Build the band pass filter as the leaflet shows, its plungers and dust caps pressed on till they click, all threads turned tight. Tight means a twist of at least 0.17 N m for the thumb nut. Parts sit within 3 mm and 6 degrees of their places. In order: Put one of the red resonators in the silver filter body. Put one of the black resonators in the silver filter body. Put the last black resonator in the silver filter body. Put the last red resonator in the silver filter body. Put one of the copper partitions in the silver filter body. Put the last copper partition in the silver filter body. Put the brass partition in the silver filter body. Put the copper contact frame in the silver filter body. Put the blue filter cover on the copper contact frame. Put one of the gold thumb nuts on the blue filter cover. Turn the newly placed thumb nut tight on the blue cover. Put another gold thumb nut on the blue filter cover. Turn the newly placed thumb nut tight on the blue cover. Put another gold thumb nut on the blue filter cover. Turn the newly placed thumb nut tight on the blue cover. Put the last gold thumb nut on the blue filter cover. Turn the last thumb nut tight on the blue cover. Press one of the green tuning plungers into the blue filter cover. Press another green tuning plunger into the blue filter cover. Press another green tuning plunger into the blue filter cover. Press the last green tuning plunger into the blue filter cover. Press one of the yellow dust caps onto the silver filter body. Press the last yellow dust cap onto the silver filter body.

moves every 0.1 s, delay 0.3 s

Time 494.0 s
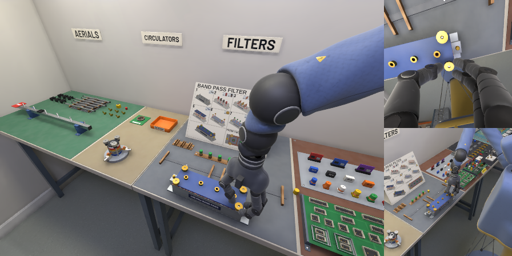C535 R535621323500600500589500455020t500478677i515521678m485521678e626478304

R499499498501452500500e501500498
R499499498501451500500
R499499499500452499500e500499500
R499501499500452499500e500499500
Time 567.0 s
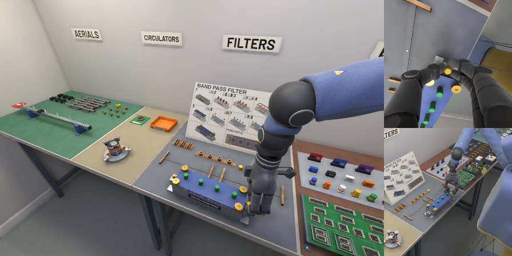C535 R548627327498600495488495401010t500482677i515512677m485518678e643496302

Ri500505501
R499497499
R499493499
R498490497501500499500e500492495
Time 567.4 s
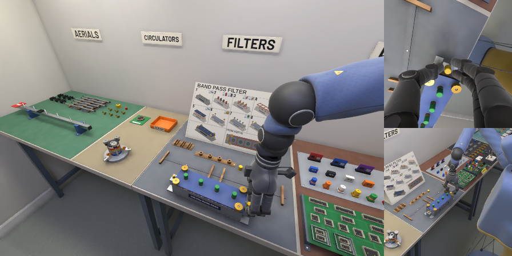C535 R548627327498600495488495401018t500478677i515517677m485521678e643496302

R495490493504500499500e497490495
R493491489505500499500e498491495
R493494487505500499500e498494497
R494498489504500499500
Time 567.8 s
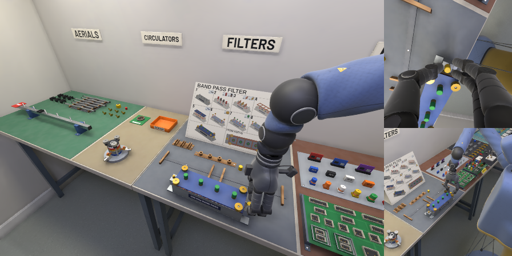C535 R547624326499600497488497401019t500478677i515519678m485520678e642492301

R496502493
R498506497
R499509500500500500500
R499513500
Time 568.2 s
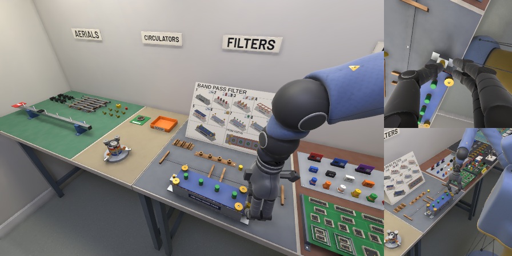C535 R545623322500600503488503401019t500478677i515519678m485520678e641490301

R499516500
R498517499
Rt500497503
Rt500495504
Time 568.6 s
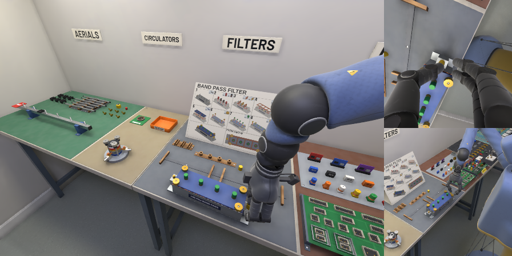C534 R545624323501600506488506401017t500481675i515519678m485520678e640491303

Rt500495505
Rt500494506
R498512497t500493506
R498506497t500492506
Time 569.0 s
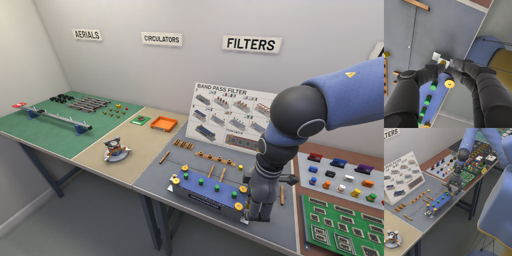C534 R545625324501600507488507401015t500482673i515519678m485520678e640491303

R498497497t500492506e504500496
R498487498t500492505e505493490
R499480507497502501500t500491503i500502500m500501500e505490488
R500479520498506500500t500500498
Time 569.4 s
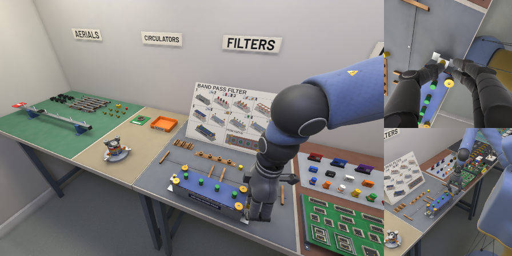C535 R545623323501600505488505401021t500477679i515519678m485520678e640490302

R502485533498510500500t500503496
R502492544498513501500t500504497
R503497550498516501500e497508509
R504499551498517500500e493508513
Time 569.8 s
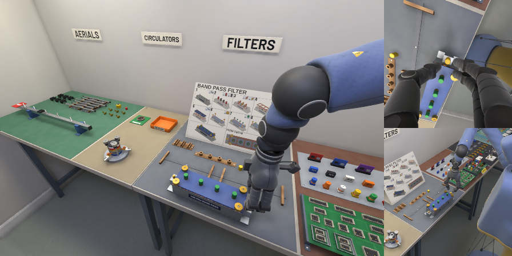C534 R546616331500600503480503402024t500475678i515521678m485521678e640487299

R503499551498516500500e491509515
R503499550499516501500e491510515
R503502550499517501500e491512516
R503506549499517501500e491516518
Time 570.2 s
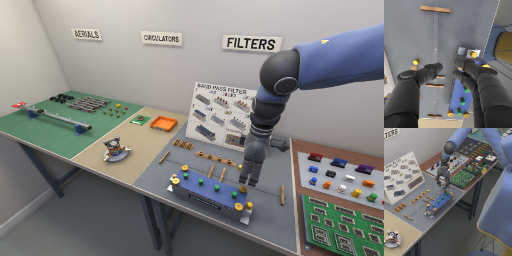C535 R548616352499600498457498410022t500476677i515521678m485521678e637490304

R502515542500515501500e492520519
R502526530500511500500
R500530516500507500500
R499525505
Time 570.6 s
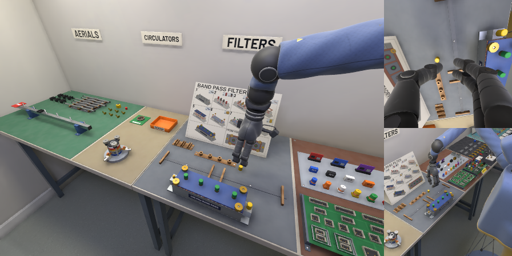C535 R549619373497600496437495423022t500476677i515521678m485521678e633496311

R498515500502501500500
R498506498
hold
hold
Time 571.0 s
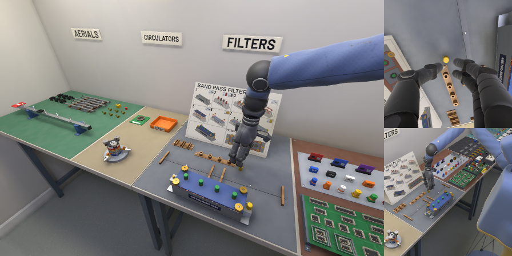C535 R550630377496600496432494427022t500476677i515521678m485521678e632504316

hold
R500507501
R501514502
R501515502
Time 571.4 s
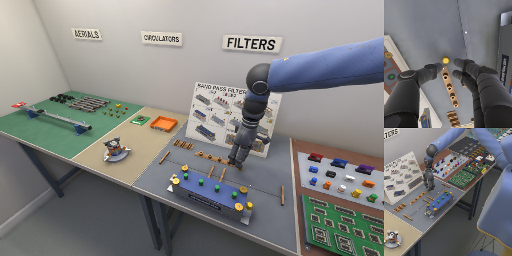C535 R550630377496600497432495427022t500476677i515521678m485521678e633504316

R501512501499500499500e497506505
R500508500
R498504500
hold
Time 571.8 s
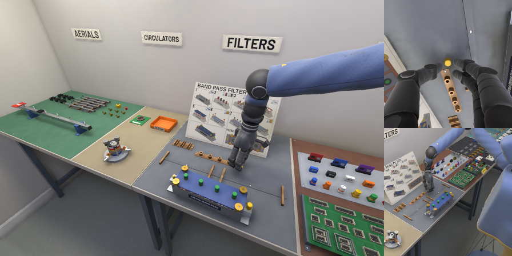C535 R551636378497600496432495427022t500476677i515521678m485521678e632507318

hold
Rt500505500i500496500m500496500
Rt500506500i500495500
Rt500506500i500495500m500496500
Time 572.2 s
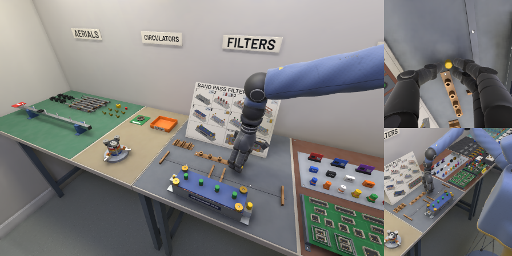C535 R551638378497600496432495427022t500476677i515521678m485521678e631508319

Rt500506500i500495500m500496500
Rt500506500i500495500m500496501
Rt500500499i500500499m500496500
Ri500500499m500495500
